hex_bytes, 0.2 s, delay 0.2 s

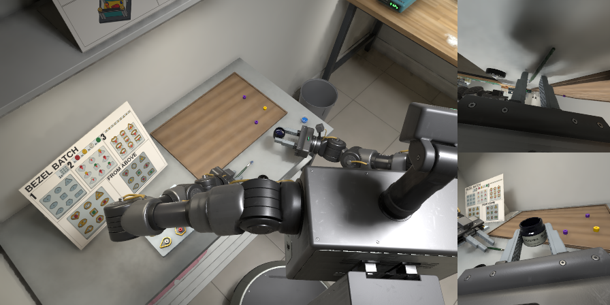R 241 1179 795, -96 0 30, 30 0 96, 42. L 82 1251 655, 50 64 58, -75 0 66, 22. Base. Camera 1267, 4 86 52, 100 -4 0

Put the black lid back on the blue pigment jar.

800800800800800800B3C6DC7B07657FD8D76C9CC7800800800
